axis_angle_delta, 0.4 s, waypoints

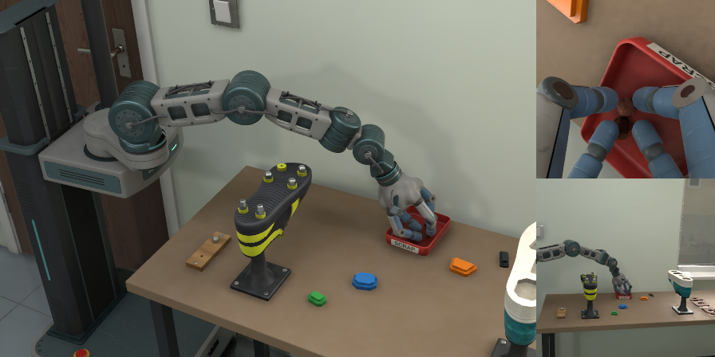R 848 82 34, 48 15 -87, -79 50 -35, 26, tips 0 -23 157, 22 0 158, 0 22 157, -23 0 157. Base. Camera 1162 -1353 1157, -37 74 -56, 91 41 -5

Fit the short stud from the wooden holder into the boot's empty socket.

position: -1.6 -0.8 5.6; rotation: 0.28 -0.87 -0.40 2.9; gripper: 2.6; thumb: 0.0 0.1 0.0; index: 0.0 0.0 0.0; middle: 0.0 0.0 0.0; ring: 0.0 0.0 0.0
base: 0.0 0.0 0.0
